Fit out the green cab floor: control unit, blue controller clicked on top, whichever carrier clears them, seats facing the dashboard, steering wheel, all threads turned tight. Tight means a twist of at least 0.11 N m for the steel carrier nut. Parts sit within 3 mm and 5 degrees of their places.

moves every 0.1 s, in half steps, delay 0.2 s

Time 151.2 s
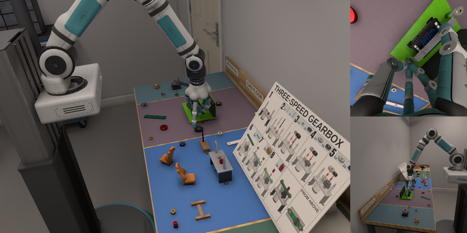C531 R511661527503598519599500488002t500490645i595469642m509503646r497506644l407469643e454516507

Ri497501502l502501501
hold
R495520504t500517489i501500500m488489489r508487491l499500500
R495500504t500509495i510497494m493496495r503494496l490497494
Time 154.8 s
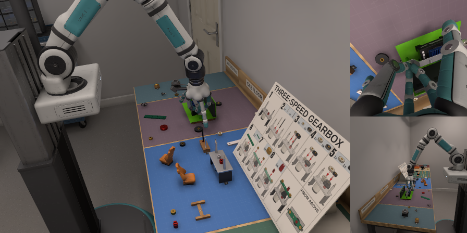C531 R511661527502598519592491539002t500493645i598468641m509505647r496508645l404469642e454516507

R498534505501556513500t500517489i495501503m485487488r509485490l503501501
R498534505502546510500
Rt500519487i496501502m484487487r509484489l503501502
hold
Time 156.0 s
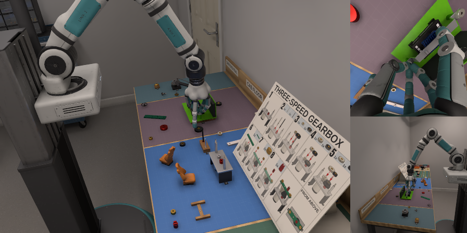C531 R511661527502598519600499493002t500493645i590471645m510504647r497508645l410471645e454516507

hold
R498534507500522506500
R498534507502538510500
R498534507501528508500
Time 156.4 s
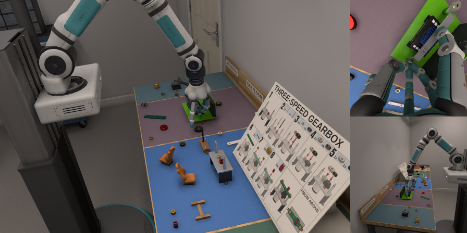C531 R511661527502598519599501483002t500492645i590471645m510504647r497508645l410471645e454516507

hold
R498532507501504502500
hold
hold
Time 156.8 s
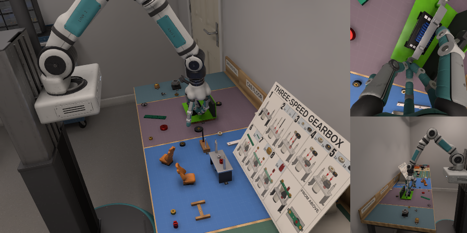C531 R511661527502598519596504472002t500492645i590471645m510504647r498508645l410471645e454516506

R498532507500522504500
R498532507499538509500
R498532507500528506500
hold
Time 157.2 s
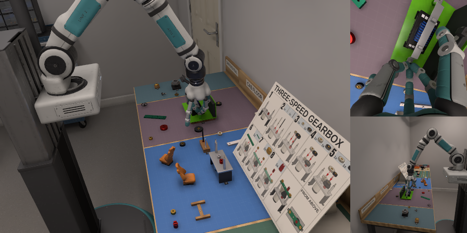C531 R511661527502598519590506458002t500492646i590471645m511503646r498508644l410471645e454516506

hold
R501510508499504503500t500519487m483488487l501500500
R501492508499496503500t500514491i505498497m487492491r504489494l495498497
R498488507500464494500t500503497i513496492m493500496r499497498l487496492
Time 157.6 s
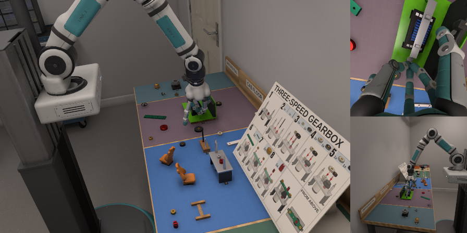C531 R511661527502598519590507456002t500492646i590471645m510503646r497508645l410471645e453516506

R497490503501428485500t500494501i518494489m500506500r496502501l482494489
R496496500500412483500t500491503i516495489m501507501r496504501l485495489
R497498497500408483500i512496491l488496491
R499500498499406481500m499504501
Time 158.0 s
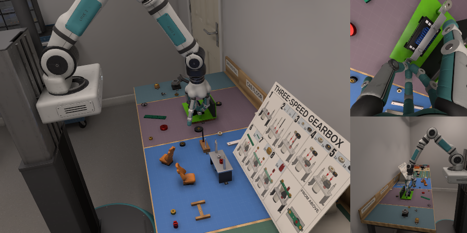C531 R511660528501598519600499499006t500489645i607465635m508507645r493509646l393465635e452515507

R499500498499406481500l496499496
R497500499497408482500i504499496l496499496
R499500498498414484500t500501500i502499498
R499506498500446489500i502499498l498499498
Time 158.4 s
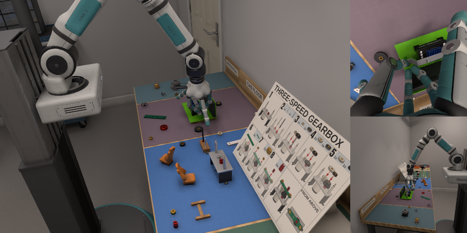C531 R511660528502598519577487563011t500486647i611464631m508511646r492511646l391465632e452514507

R499512496500480496500t500502500m499499500r501499500l497499497
R497510497t500505500m498496500r503497500
Rt500503500m498496500
Rt500499500m497496500r503496500
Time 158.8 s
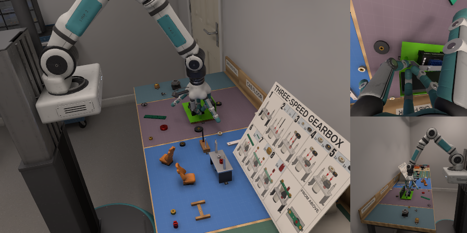C531 R511661528501598519558484580008t500489646i613463629m507510647r492510647l391465633e453515507

Rm496495501r500500499
Rm495495502r500501499
Rt500505498m495495498r504496497
Rt500513493i497501503m493492491r509490494l499500499
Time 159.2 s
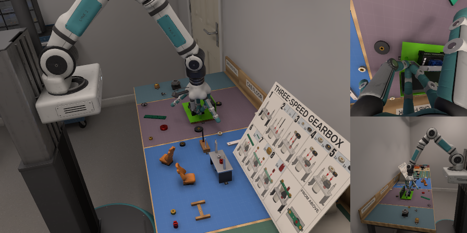C531 R511661528502598519558484580005t500488646i613463629m505504649r492509647l391465633e453515507

Rt500520488i494502505m490488485r513484489l502501502
Rt500519487i493503507m489488485r513485488l505501504
Ri494502505l506502505
R500512500i494502505l506502504
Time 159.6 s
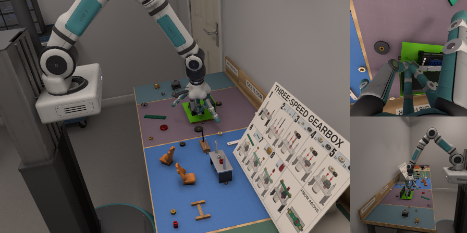C531 R511661528502598519558484580000t500493645i608465634m506505647r494507646l393466635e453515507

R500520500i494502505m488486487l505501503
R500526500i494502504l503501502
R500534500501508502500l506502504
R501534502501538508500
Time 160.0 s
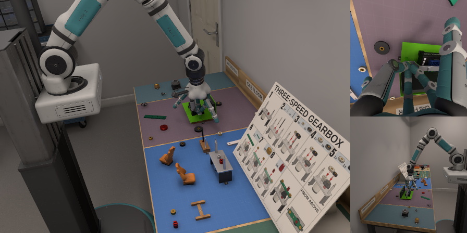C531 R511661528502598519558483580000t500493645i602467639m506505646r494507646l400467639e453515507

R501534502500572517500i496501503
R501534502502590521500i494502503
R500534504501588519500i495502503
R498532505501556513500i499500500
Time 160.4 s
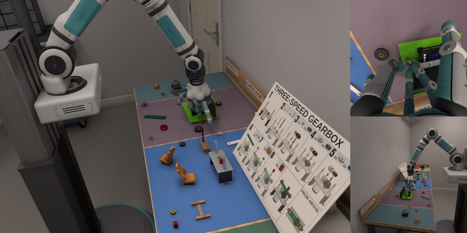C531 R511661527502598519591490540004t500493644i595469643m512503647r500510645l405469643e454516506

R498532507500522506500i498501501
hold
hold
R498532507500522504500
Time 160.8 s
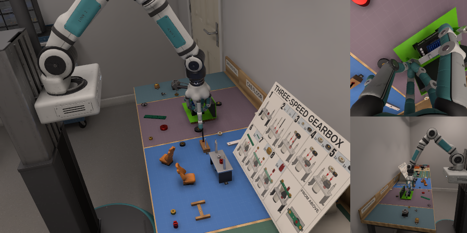C531 R511661527502598519597493525004t500493644i593470643m513503647r500510645l405469643e454516506

R498532507499538509500i498500501
R499532509500528506500
R499532509500512504500
hold
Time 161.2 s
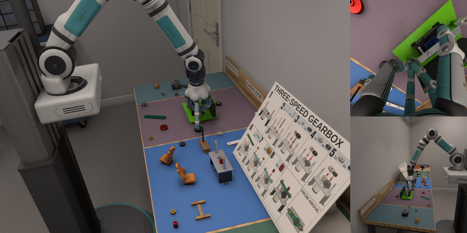C531 R511661527502598519600496509005t500493644i591470644m513503647r501510645l405469643e454516506

hold
R499520509t500517489m482488487r505483489
R499508509t500511492i505499497m485492490r502487492l496499497
R499500509t500501499i515495490m491500496r496495498l488496491
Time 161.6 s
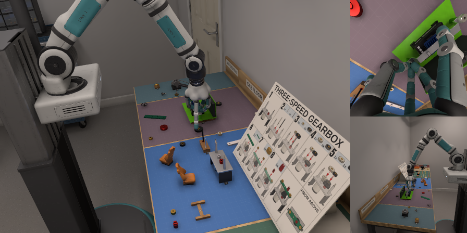C531 R511661527502598519600497508005t500493644i591470645m513502647r501510645l405469643e454516506

R499492509t500494502i516495489m496506499r492501501l487496491
R498482507t500493503i514495490m497508500r491502502l488496491
R498472501t500493503i511497492r494502502l491497492
R497448497t500497501i507498494m499505502r497501501
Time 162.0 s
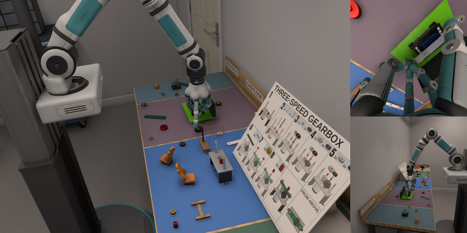C531 R511660528501598518600498508007t500489646i606466635m509506645r494510646l392465634e452515507

R499430496r499500500
R499436496
R499456498
R499478498i502499498
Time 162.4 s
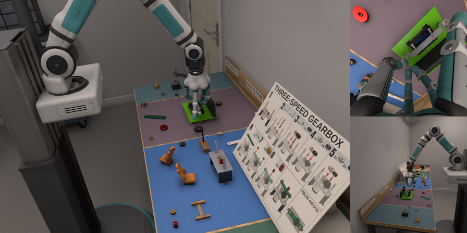C531 R511647528501598519600497507012t500486647i609465633m508511647r491511647l391465633e445508505

R499492498
hold
Ri504499496
Rm500501500r500501500l498499498
Rt500489504i500501500m507509503r494509504l501500501
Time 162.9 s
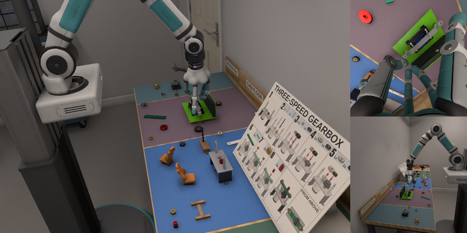C531 R511645528501598519600497507012t500486647i609465633m508511647r491511647l391465633e443507505

Rt500464508i491503506m521529507r479529508l509503507
Rt500440504i482506511m536549504r465549504l517506511
Rt500436496i480506511m538552497r462553497l521507512
Rt500456492m528538493r472539492
hold
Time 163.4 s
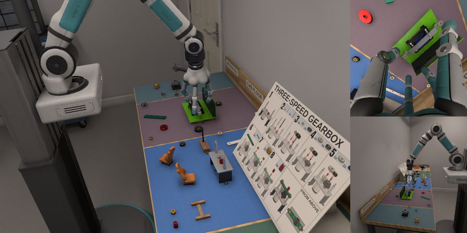C531 R511645528501598519600497507134t500423651i590471645m543559652r457560652l409471644e443507505

Rr494508496
hold
hold
R489482478494508485500t500502500i499500500r500499500l501500500
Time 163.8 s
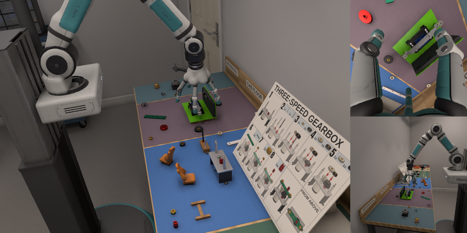C531 R511645528501598519600497507158t500410647i586472646m552572647r447573647l414472646e443507505

R478468455487516471500t500510500i495501500m498497499r502497500l505501500
R462468418482524466500t500513500i492502500m496494499r504494500l508502500
R452482388483532468500t500511500i490503500m494492500r506492500l510503500
R450496371492538475500t500507500i490503500m494492500r507491500l510503500
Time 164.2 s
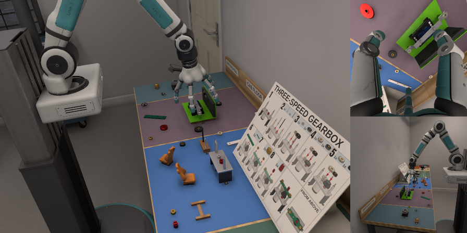C531 R507640518519598509598481497153t500419647i581473647m550569647r449569647l419473647e432500503

R449506370499540486500t500505500i490504500m494492500r507491500l510503500
R450512367499542498500t500504500i490504500m493491500r506491500l510504500
R450514367502542512500t500504500i489504500m493491500r506491500l510504500
R453518368510538532500t500505500i489504500m493491500r506491500l510504500
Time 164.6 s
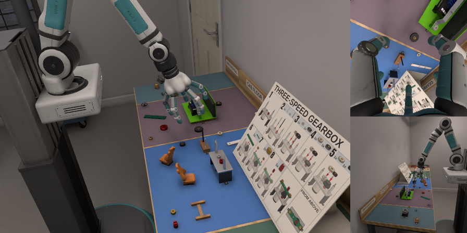C531 R495641488530595498590470467127t500428647i568478647m542558647r458557647l432478647e422496495

R459520374520532550500t500506500i489503500m493491500r507491500l511503500
R467522393524526561500t500507500i489503500m493491500r507491500l511503500
R473522414524520561500t500508500i489503500m493490500r507491500l511503500
R480520439518512547500t500508500i489504500m493490500r507491500l511504500
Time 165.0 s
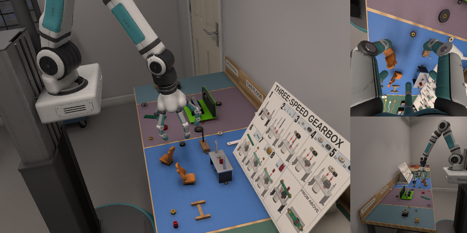C531 R487645466501600507585503447108t500434647i557482647m535549647r465548647l443481647e430500483

R487516460509506529500t500509500i489504500m493490500r507490500l511504500
R490508480502504512500t500509500i489504500m493490500r507490500l511504500
Rt500509500i488504500m493490500r507490500l512504500
R496498501500500500500t500510500i488504500m493490500r507490500l512504500
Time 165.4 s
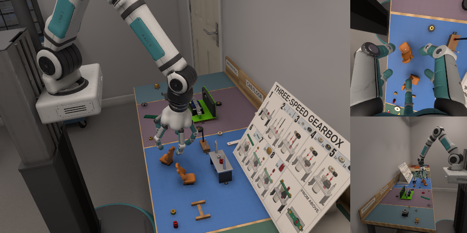C531 R483648456478596517578527443080t500446647i543486647m526536647r474536647l457486647e440508474

Rt500511500i488504500m493490500r507490500l512504500
Rt500511500i488504500m493490500r507490500l512504500
Rt500511500i489504500m493490500r507490500l512504500
Rt500511500i494502500m496495500r504495500l506502500
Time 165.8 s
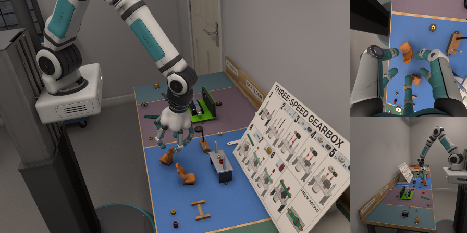C531 R483648457478596517578528443053t500458647i529491647m518525647r482525647l470491647e440508474

Rt500511499i495501499m497496499r503496499l505502499
Rt500512499
R498500501t500503499i494502498m496494498r504494498l507502498
Rt500510495i482506490m489484490r512484490l519506490
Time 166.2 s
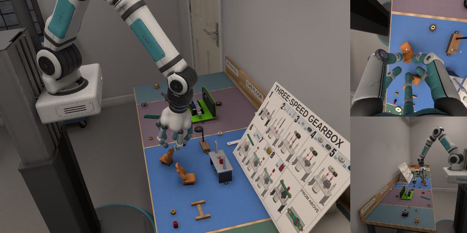C531 R483648457478596517578528443038t500470646i523492647m515520647r485520647l476493647e440508474

Rt500501500i500500501m500500501r500500501l500499500
R498498501t500502501i504499502m503504502r497504502l495498502
Ri510497505
R496508501t500500501i501500500m500501500r500500499l499500500
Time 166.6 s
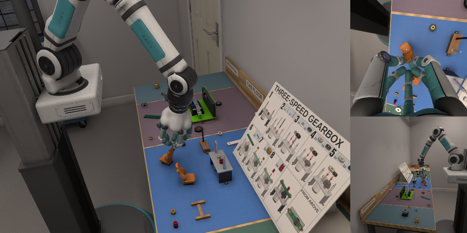C531 R483648457478596517578528443029t500475646i520494646m512517646r488517646l480493645e440508474

R491526505t500511495i484505491m490486491r510486491l517506491
R490536506t500501500i501500500m501501500r499501500l499500500
R491534505m503504502
R493524505t500495503i510497505r494509505l490497505
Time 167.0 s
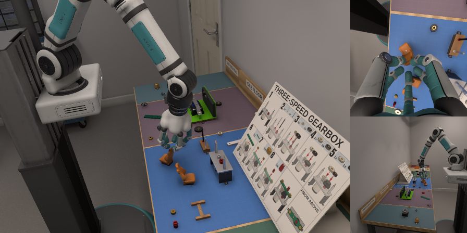C531 R482653458478596517578528443015t500481644i513496642m508511642r492511642l487496642e443510473

Ri507498505m502502502r498502502l493498505
Rt500503501i505499506m498498501r502498501l495499506
Rt500505500i505499505
Rt500505500i504500505m497496500r503497500l496500505
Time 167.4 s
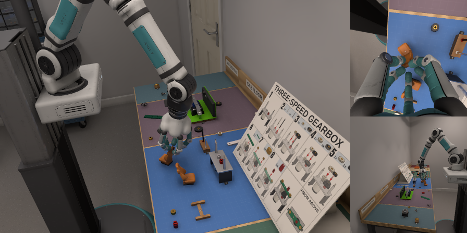C531 R482654458478596517578527443028t500477647i513495642m513517647r487517646l486495642e443511473

Rt500505500i503500504m497496500r503496500l497500504
Rt500505500m497496500r503496500l497500504
Rt500505500i502500504m497496500r503496500
Rt500505500m497495500r503496500l498500504
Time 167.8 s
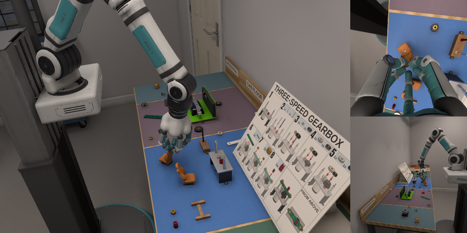C531 R482654458478596517578527443018t500483647i513495643m510514647r490514647l487495643e443511473

Rt500505500i502500504m497495500r503496500
Rt500505500i501500503m497495500r503495500l499500503
Rt500505500i500500503m496495500r503495500l500500503
Rt500506500m495494502r504495500
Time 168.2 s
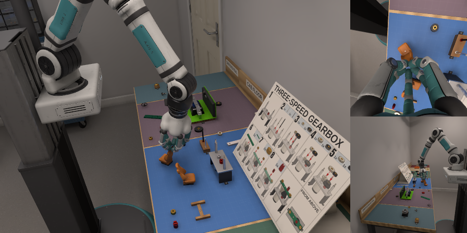C531 R482653458478596517578527443007t500489647i512496644m507509648r493509647l487495644e443510473

Rt500507499i499501502m495494501r505494501
Rt500502499l501501502
Rt500501498i498501501
Rl502500501
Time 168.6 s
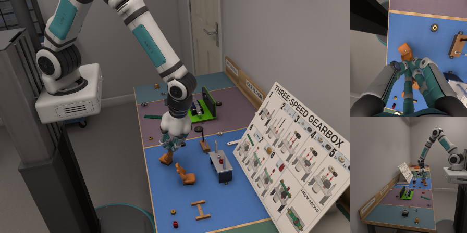C531 R483653458478596517578527443003t500490648i512496645m506507652r494507651l487496645e443510473

Ri497501501l502501501
Rl502501502
hold
Ri497502501
Rl503502501
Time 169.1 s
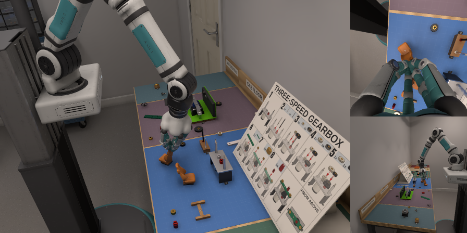C531 R483653457478596517578527443004t500489648i510496646m506507652r494507651l489496646e443510473

Rl504502501
Ri496502500
Ri494502501l505502500
Ri493503502l506503502
Rt500504498i493503501m495494497r504495497l507503501
Rt500517490i483507486m484478485r516479486l519507486
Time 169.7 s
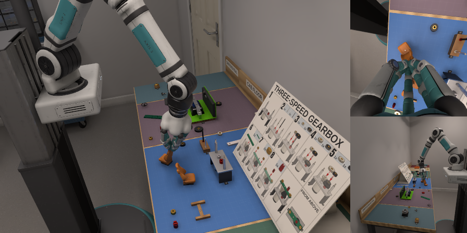C531 R483652457478596517578527443006t500487649i508496649m506508652r494507651l490496649e443510473

Rt500528481i469511469m473464469r526465470l532512469
Rt500524485i475509476m477470476r521470477l525510476
Rt500515491i486506488m483479485r515479486l514506488
R491520504t500516491i485506488m482479484r515480485l515507488
